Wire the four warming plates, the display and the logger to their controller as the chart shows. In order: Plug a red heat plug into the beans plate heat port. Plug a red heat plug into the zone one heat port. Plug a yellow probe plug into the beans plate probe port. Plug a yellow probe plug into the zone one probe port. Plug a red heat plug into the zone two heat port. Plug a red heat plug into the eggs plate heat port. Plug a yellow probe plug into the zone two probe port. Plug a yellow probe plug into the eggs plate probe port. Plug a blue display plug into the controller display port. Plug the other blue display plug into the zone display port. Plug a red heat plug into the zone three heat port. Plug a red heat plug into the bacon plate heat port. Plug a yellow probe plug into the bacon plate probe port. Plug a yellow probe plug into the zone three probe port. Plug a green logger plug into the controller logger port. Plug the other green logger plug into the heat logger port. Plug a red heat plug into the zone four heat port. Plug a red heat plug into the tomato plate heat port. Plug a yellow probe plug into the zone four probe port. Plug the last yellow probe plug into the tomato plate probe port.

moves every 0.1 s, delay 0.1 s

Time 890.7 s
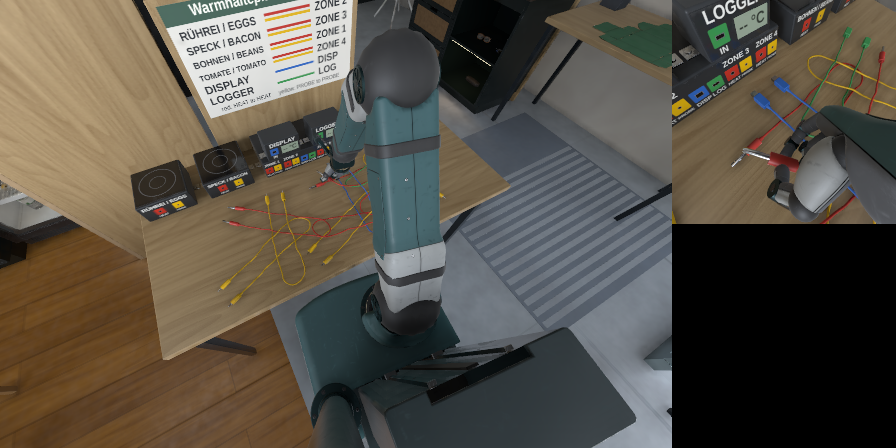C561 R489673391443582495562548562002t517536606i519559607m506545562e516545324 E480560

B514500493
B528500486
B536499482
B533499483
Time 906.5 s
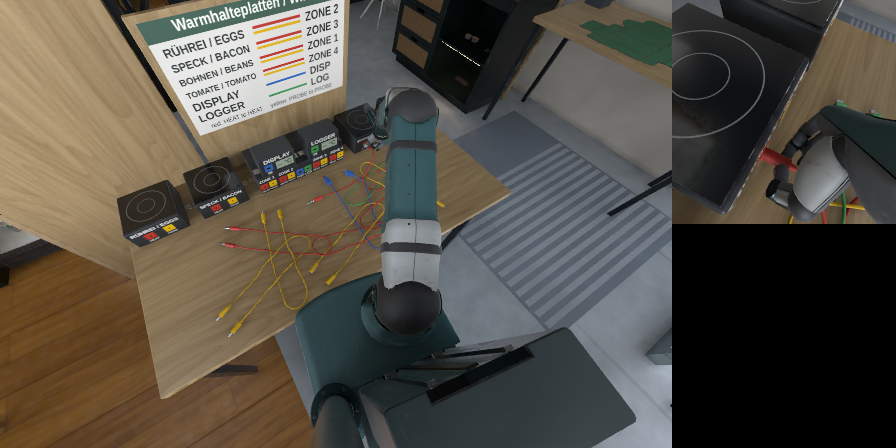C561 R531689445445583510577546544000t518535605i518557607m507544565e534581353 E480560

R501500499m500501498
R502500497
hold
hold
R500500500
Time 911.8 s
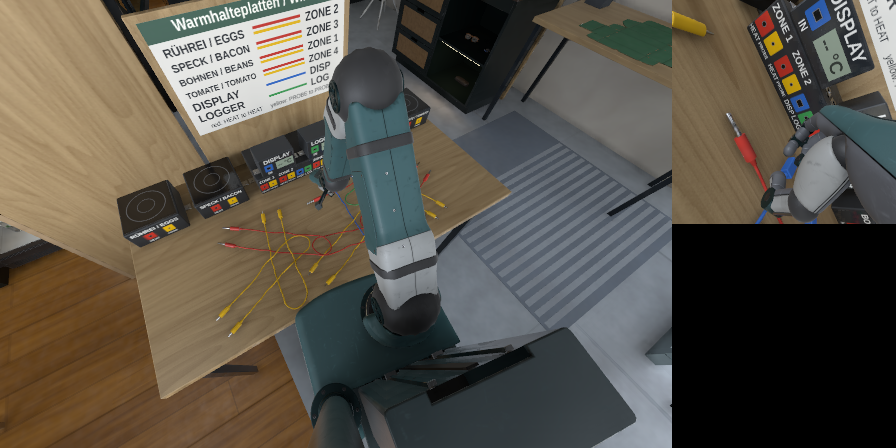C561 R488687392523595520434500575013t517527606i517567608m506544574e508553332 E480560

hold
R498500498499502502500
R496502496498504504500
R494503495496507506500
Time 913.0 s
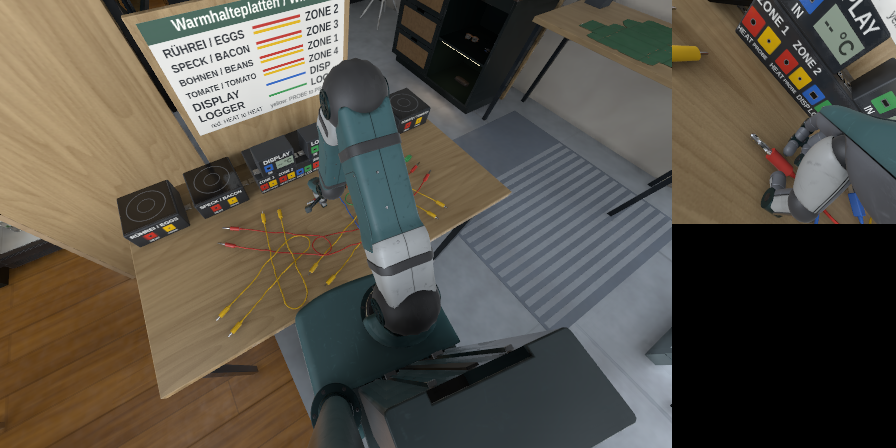C561 R483696387509599505452500588013t517527606i517567608m506544574e505558336 E480560

R501503499
Ri500496501
hold
Rt500501500
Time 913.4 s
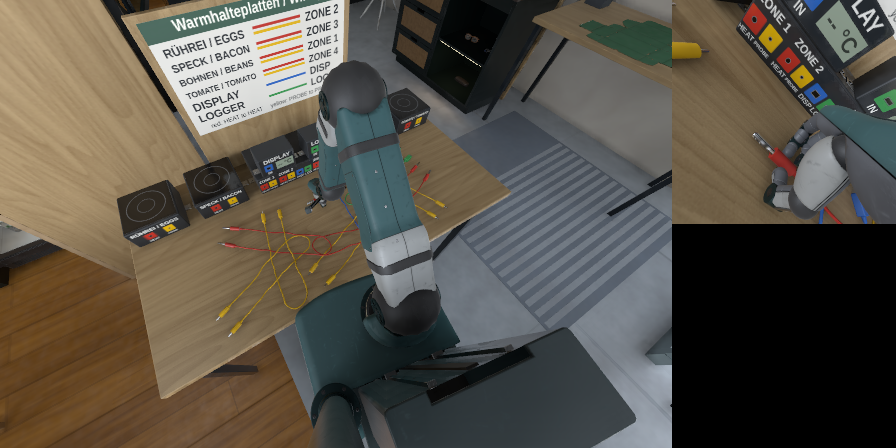C561 R482696387509599505452499588006t517532606i518562607m506544574e504560337 E480560

Rt500501499i500498499
Rt501508496i501491496m500500498
Rt502514493i503486493m500500497
Rt502512494i502488495m500500497
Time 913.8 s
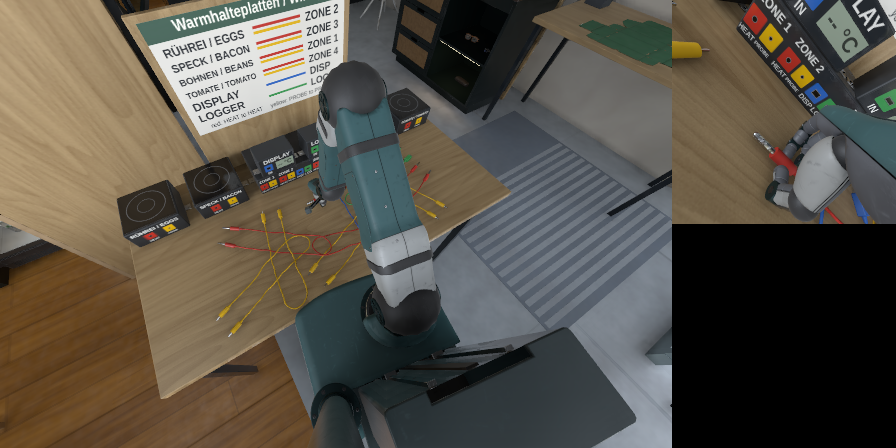C561 R482697387509599505452499588002t517535605i519559605m506544573e504560337 E480560

R501502499499500500500t502511495i502490496m500500497
R501502500498504502500t501509497i500491497m500500497
R501502500497509506500t501507497i501493498m500500497
R501502500496515510500t500505497i500494498m500500497
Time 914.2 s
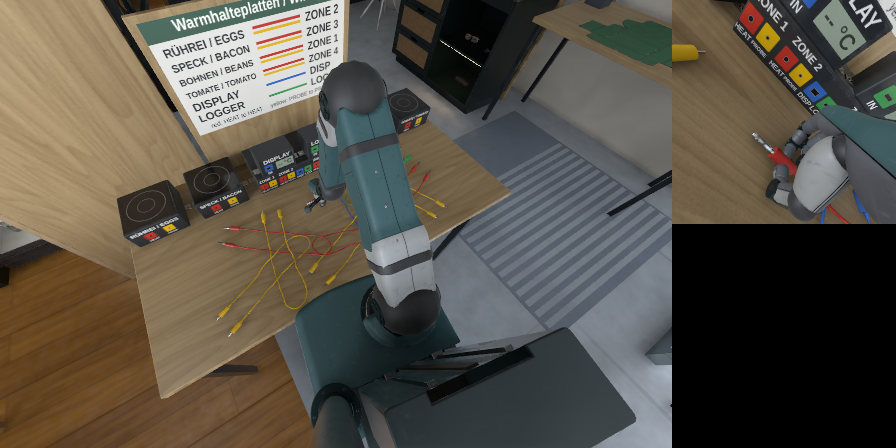C561 R482697387504600503458499591001t518535605i519558606m506544568e504560337 E480560

R502502500495519513500t501504498i501496499m500500497
R502502500496522515500t500502499i500498500m500500497
R502502499497523517500t501501500i500499500m500500497
R502502499498524519500t501500500i500499500m500501498
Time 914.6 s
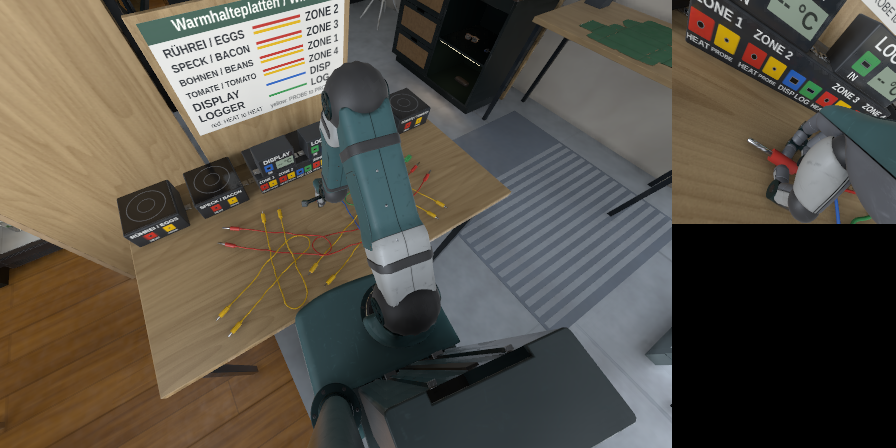C561 R482697386482598499489499599002t517535605i518559607m506544565e505561338 E480560

R502503499499523519500t501499501i500499500m500501501
R501503499501520519500m500500503
R501503499502518518500m500499504
R501503499502514514500
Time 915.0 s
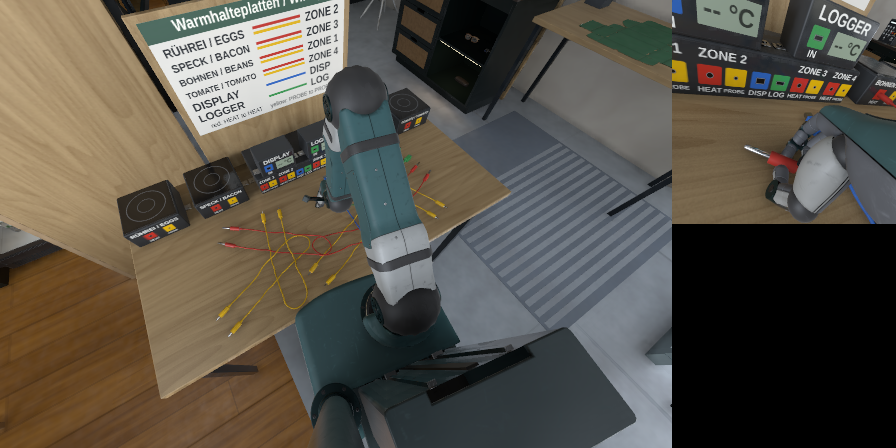C561 R481696387459591508517499599003t518534605i518560607m506544566e506563340 E480560

R501503499501509510500t500501500i500497499
Rt501507497i502492496
Rt502514493i503486492m500501499
Rt502516492i503485491m500501498
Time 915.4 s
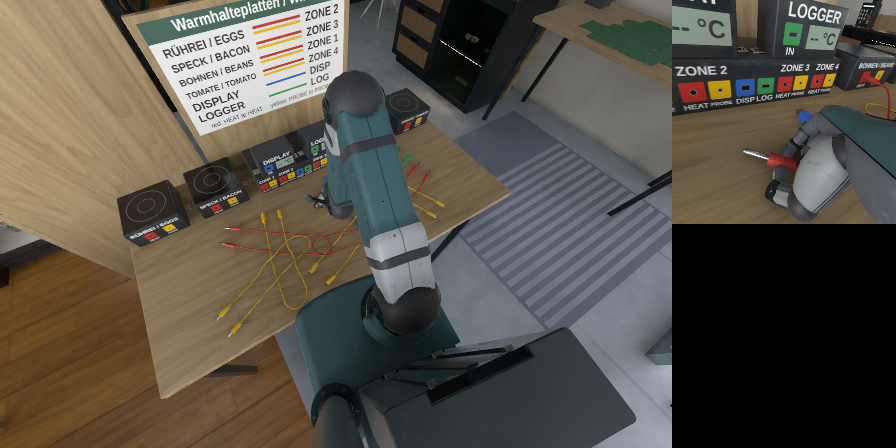C561 R481696387449585515528500596001t518535605i519558606m506544568e505566342 E480560

Rt501517492i503485492m500500497
Rm500500497
hold
Rt501517491m500501498
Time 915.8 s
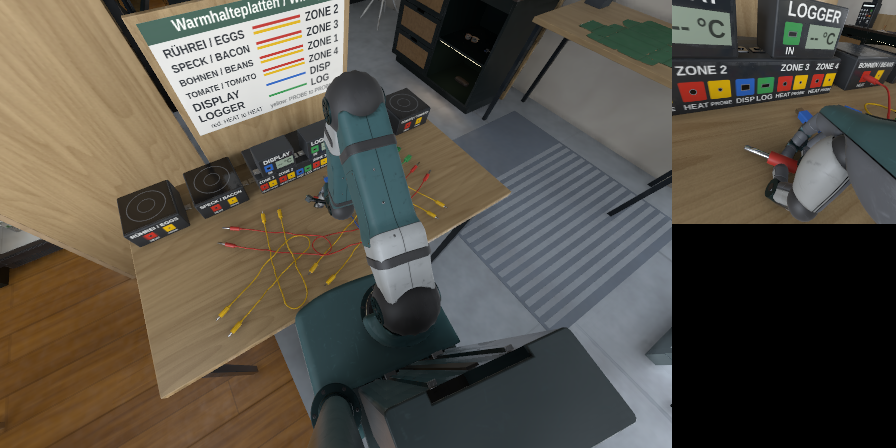C561 R481696387449585515528500596001t518535605i519557606m506544564e505566342 E480560

hold
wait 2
R500494500500500501500
R499485500500501501500
R497478499498502502500t502515492i503486492
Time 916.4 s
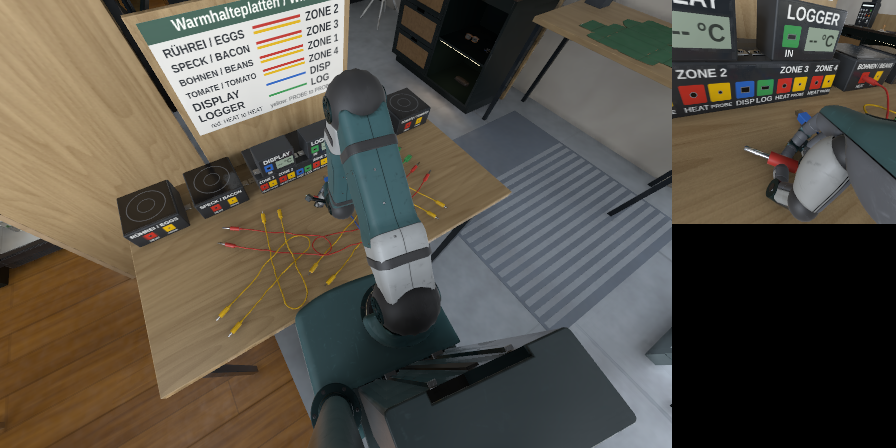C561 R481694386449585515528500596001t518535606i518558607m506545563e506565341 E480560

R493474497496503504500t501511494i502489494m500500499
R483471494491508509500
R473469491485513514500
R467473489481516516500
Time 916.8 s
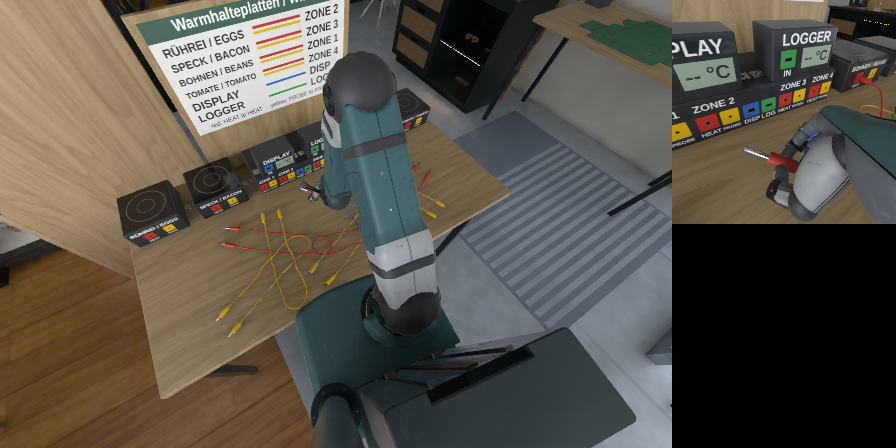C561 R475683384441580511536514592001t517535606i518558607m506545562e506555332 E480560

R463480487479519516500t502513493i503487493
R461487486478520515500t502515492i503486492
R460492485479521512500t502516490i503485490
R460495486479521510500
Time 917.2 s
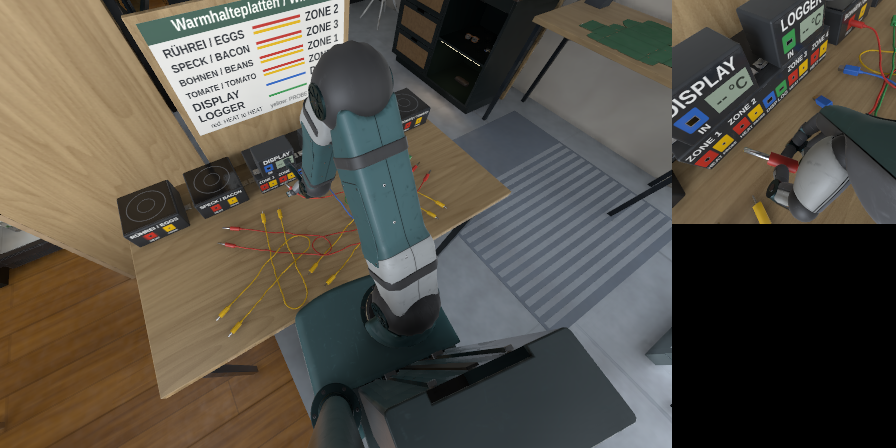C561 R456674378425566508554554564001t517535606i519558607m506545562e501546320 E480560

R462498487481521508500t502516491
R469509493486517505500
R477519500491511502500
R485525505495506501500
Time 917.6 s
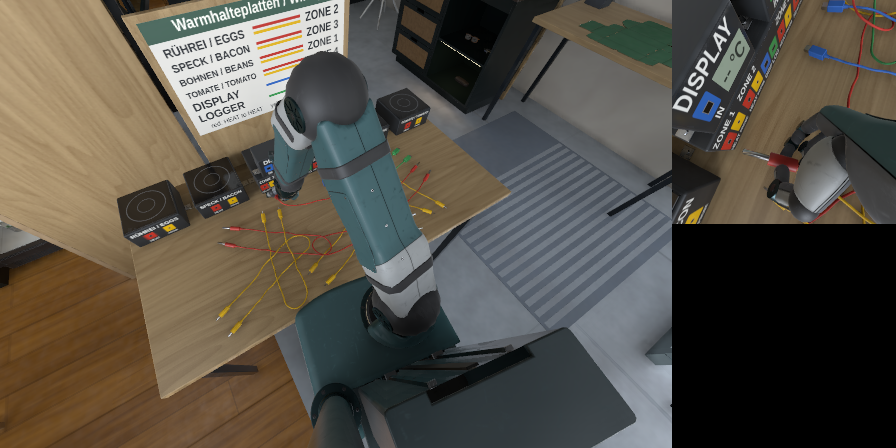C561 R443677376422562513562570535001t517536606i520558606m506545562e493550320 E480560

R490527507
R494523506
R497517505
R499509504
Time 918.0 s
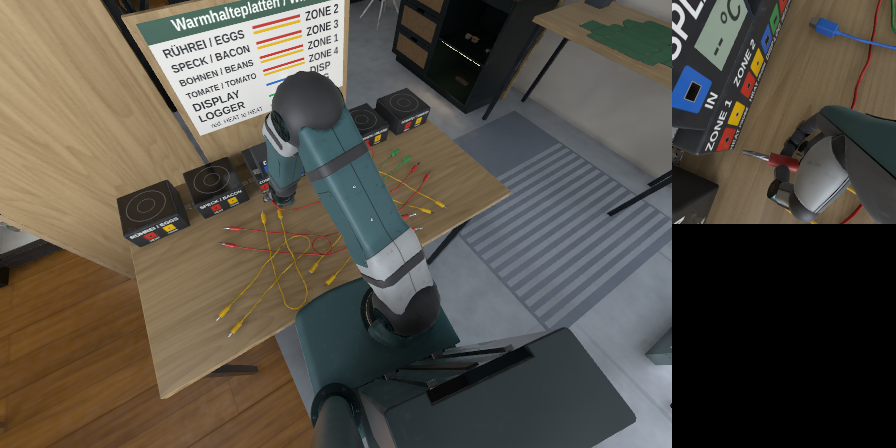C561 R440687378423562514562571533001t517536606i520558606m506545562e489557324 E480560

hold
hold
hold
hold
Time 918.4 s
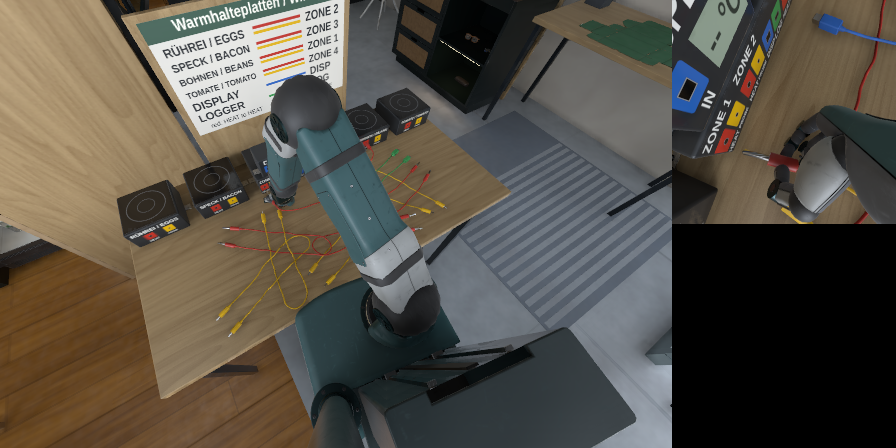C561 R439688379422562514562571533001t517536606i520558606m506545562e488558326 E480560

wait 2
Rt504516491i502485491
hold
R500500500498501499500
R499500501496502498500
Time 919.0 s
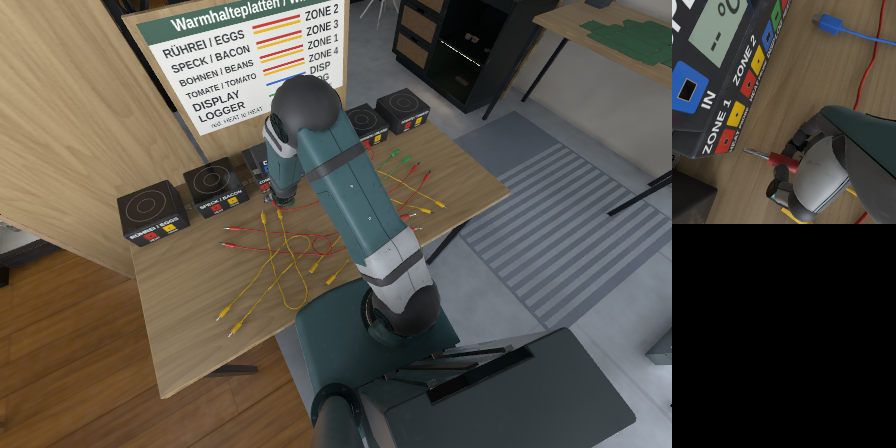C561 R439688378423562514563571532001t518535606i519558606m506545562e488558326 E480560

R498500503493503496500
R498500504491503494500
R498499504492503494500
R499499503494502496500
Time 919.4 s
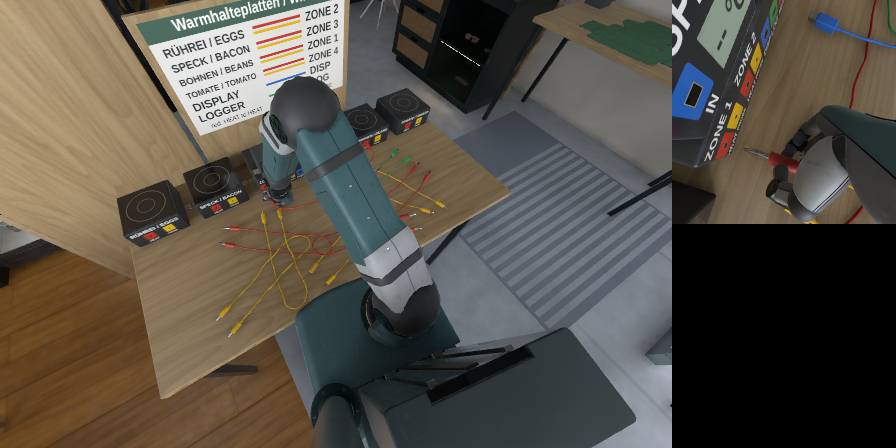C561 R439688380427568510568569523001t518535606i519558606m506545562e487559326 E480560

R499499502497501498500
hold
hold
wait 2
R499500501501498500500
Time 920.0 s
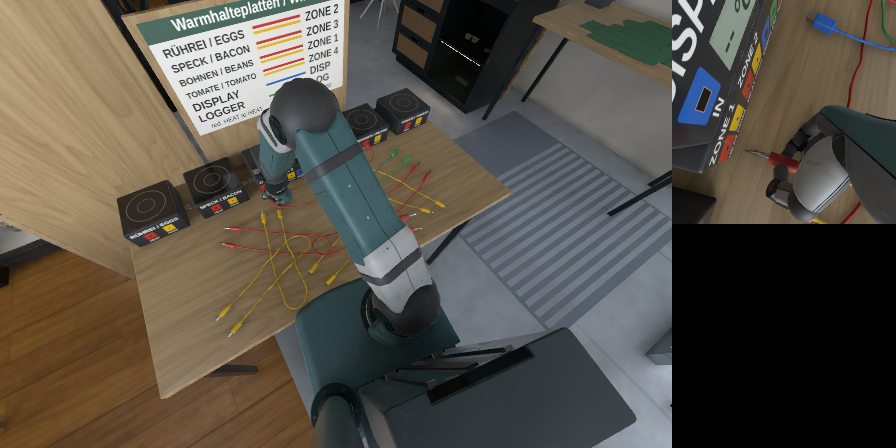C561 R439688380429570508570568519001t518535606i519558606m506545562e487560327 E480560

R498501503503496501500
R498501504505496502500
R498501503504497502500
R499500502502498501500
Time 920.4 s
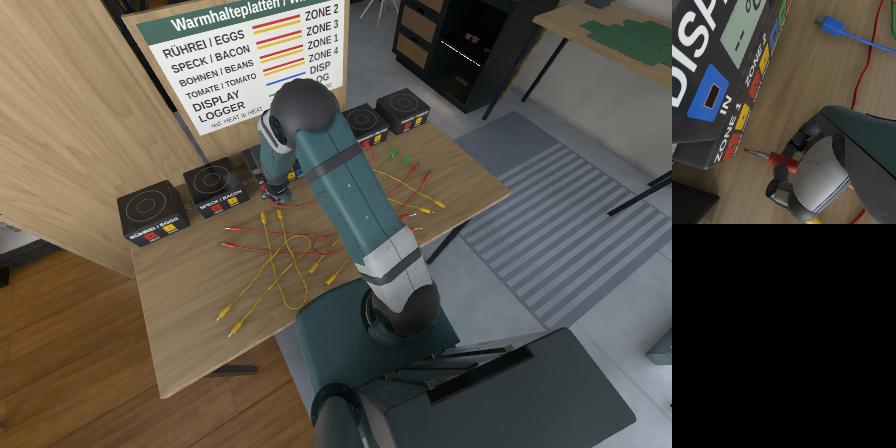C561 R438688381428569508568569526001t518535606i519558606m506545562e487561327 E480560

hold
hold
hold
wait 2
R499500502
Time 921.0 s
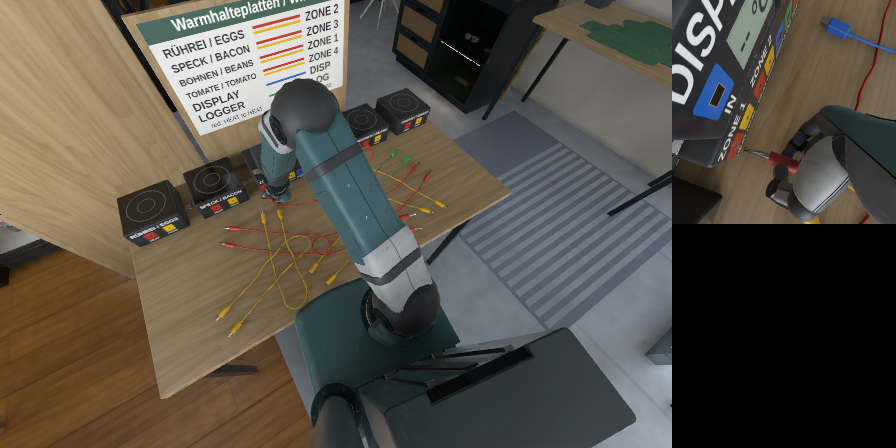C561 R437688382427568508567569527001t518535606i519558606m506545562e487561327 E480560

R498500504
R497500505500499499500
R497500505
R498500505499500499500
